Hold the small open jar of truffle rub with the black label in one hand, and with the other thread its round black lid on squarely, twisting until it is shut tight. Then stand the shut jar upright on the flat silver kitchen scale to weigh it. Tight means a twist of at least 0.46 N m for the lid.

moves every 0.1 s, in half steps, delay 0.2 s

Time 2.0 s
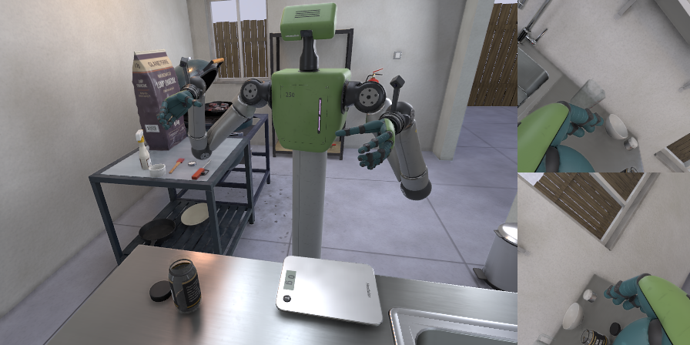C526 R442545463544515411411521460096t515488623i521606624m504606625r487607622l472604602e434611553 L554557407403515483482493598096t515512623i521394624m504394625r487393622l472396602e634622464

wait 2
Ri501500500r500489501l500498501
Ri502500500m501500500r500458494l502476507
Ri502500500m502500500r502437467l506446496
Rm502500500r503450448l507439468
Rr502477457l505462455
Rl501489465
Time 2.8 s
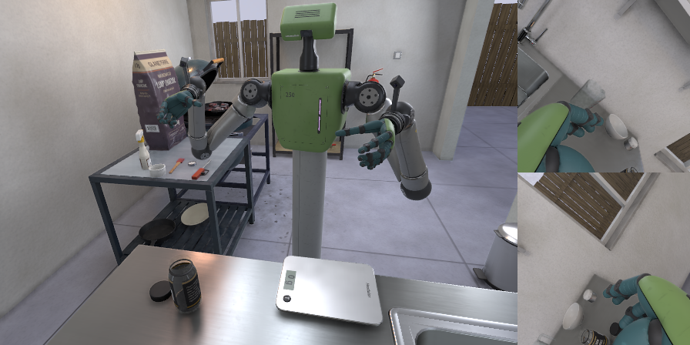C526 R442545463544515411411521460096t515488623i523605624m505606625r488562613l474576609e434611553 L554557407403515483482493598096t515512623i521394624m504394625r487393622l472396602e634622464

Rl500500486
Ri500498501r500501495l500501494
R499506490502498502500t500501500i500496501m500499500 L492504495
R498514474507498508500t500512503i500491502m500494501r500500496l501501497 L481512487500502498500
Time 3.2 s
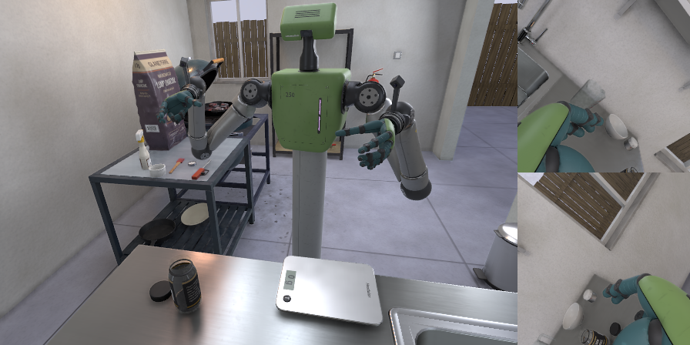C526 R442545463544515411411521460096t515488623i523606624m506606625r490539570l478538563e434611553 L554557407403515483482493598096t515512623i521394624m504394625r487393622l472396602e634622464

R497524456511496513500t500502501i501498501m500497500r500500499 L466522477
R497532438517492517500t500509502i500497500m500497500 L451530468500502496500
R496540424522490520500t500498499i500502499 L439536461498504496500
R495544414522490522500 L432540455498504496500
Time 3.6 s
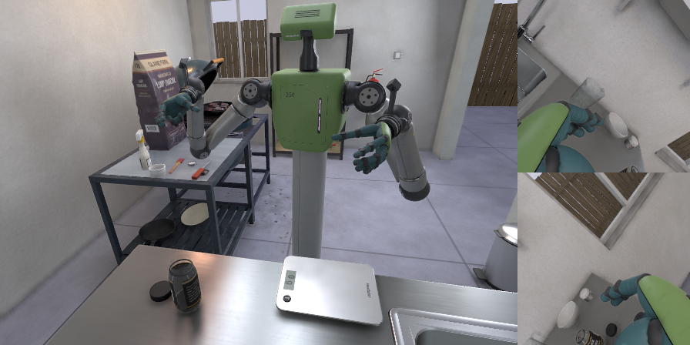C526 R441548460544520412411519459093t515493625i523599626m506603626r490540566l479539560e432609552 L551559405403516484483493598096t515512623i521394624m504394625r487393622l472396602e631623463

R495548410524490524500 L428544454498504494500
R495548408524490524500t500498500 L428544454500504494500
R497548408524490526500 L430544453500504496500
R497550406524490526500 L428544454498504496500
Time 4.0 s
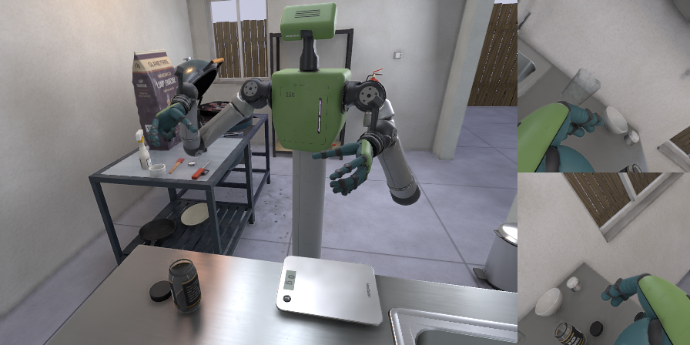C526 R440559440545543422412511455093t515493624i523601625m506602626r490540566l479539559e427602543 L536568395403519487486495599096t515512623i521394624m504394625r487393622l472396602e622624460

R497550408524490524500 L428544454498504494500
R497548408524490524500 L430542453500504494500
R499550406524490524500 L430544453500504494500
R499552406522490524500 L428544454e454488478
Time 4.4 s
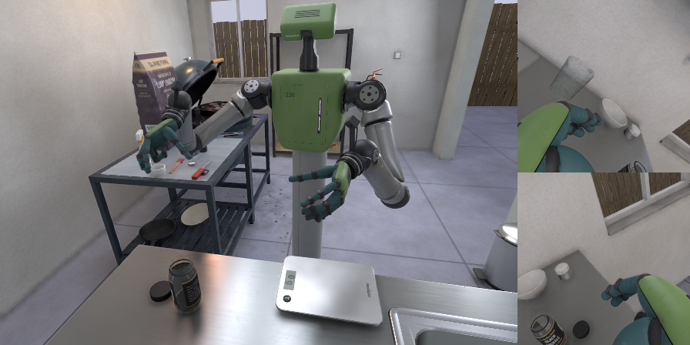C526 R439570420541565436414504449094t515492624i523601625m506602626r490540566l479539559e427596527 L520578385403523490489497599096t515512623i521394624m504394625r487393622l472396602e611625456

R499554408522490524500 L428544454498502496500e454486478
R499556410522490522500 L428544454498504494500
R499558410520492523500 L428548456500504494500
R499560414518492521500 L429548459500502496500e452480478
